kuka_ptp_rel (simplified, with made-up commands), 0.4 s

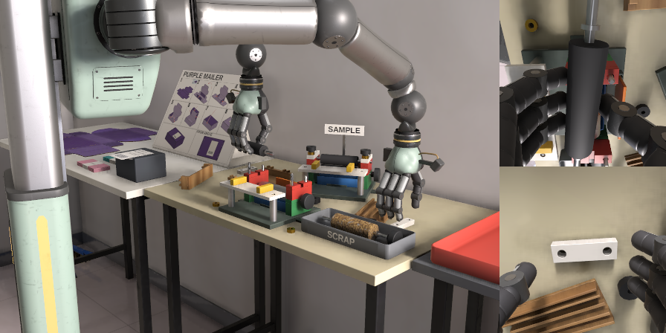R joints 93 18 -127 55 -60 22 -67, 670 -237 49, 0 0 -100, -95 -33 0, 82, tips 0 -51 145, 23 49 146, 0 49 147, -23 49 147. L joints 108 22 -112 119 -69 7 18, 424 76 157, 0 0 -100, 98 22 0, 23, tips 0 21 144, 23 -19 147, 0 -20 146, -23 -20 146. Torso joints 739. Base. Camera -175 -1300 485, 38 89 -25, 92 -40 -1

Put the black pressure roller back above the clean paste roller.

R: PTP_REL {A1 0.12, A2 0.03, A3 0.05, A4 0.16, A5 -0.09, A6 -0.05, A7 0.07}
R: GRIP(82.4)
L: PTP_REL {A1 -3.38, A2 -10.99, A3 -0.95, A4 -13.21, A5 2.13, A6 0.86, A7 3.41}
L: GRIP(7.6)
